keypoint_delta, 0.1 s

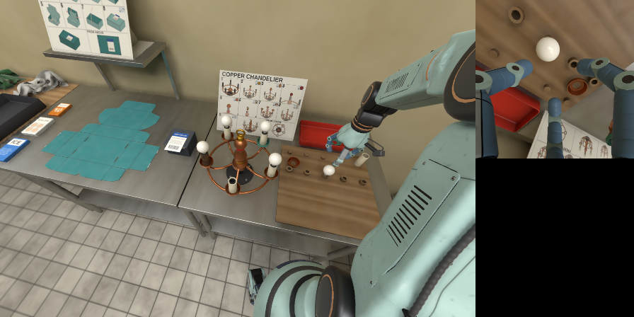R 381 528 395, -1 100 -1, -100 -1 2, 58, tips 0 -37 146, 32 18 147, -32 18 147. Base. Head -4 54. Camera 1547, 0 81 59, 100 0 0

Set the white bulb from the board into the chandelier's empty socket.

R509537503507498498498500502t500500500i500500500m500500500 B500500500
